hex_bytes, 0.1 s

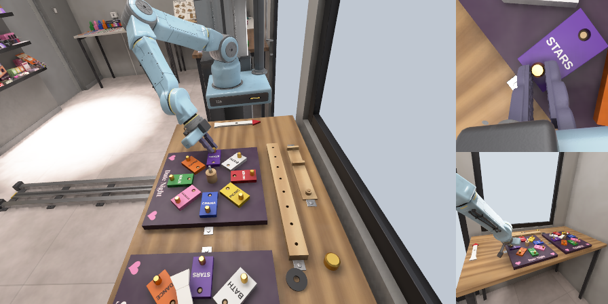R -98 442 591, 54 79 -29, -48 1 -88, 12. Base. Camera 471, -6 62 78, 99 10 0

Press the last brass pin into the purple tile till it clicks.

800800800800800800E95800800800
